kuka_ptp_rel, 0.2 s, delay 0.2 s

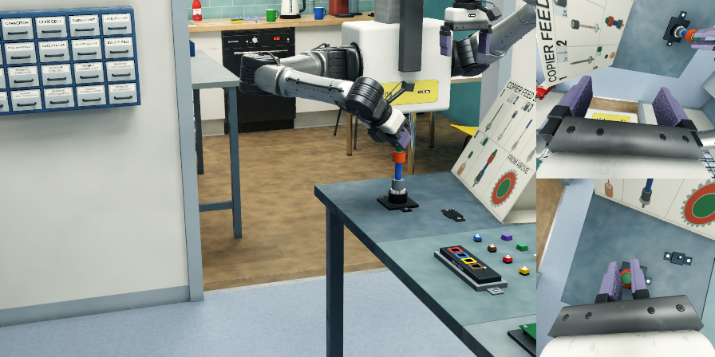R joints 98 51 -101 92 140 -74 98, 520 -209 167, -27 66 -70, 92 39 1, 17. L joints 122 14 -89 90 121 -98 78, 449 -10 367, 0 0 -100, 0 -100 0, 94. Torso joints 274. Camera 2147 -939 620, -93 22 -30, 24 97 -3

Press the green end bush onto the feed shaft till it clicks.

R: PTP_REL {A1 -0.02, A2 0.14, A3 -0.02, A4 0.25, A5 -0.06, A6 0.10, A7 0.06}
R: GRIP(0.2)
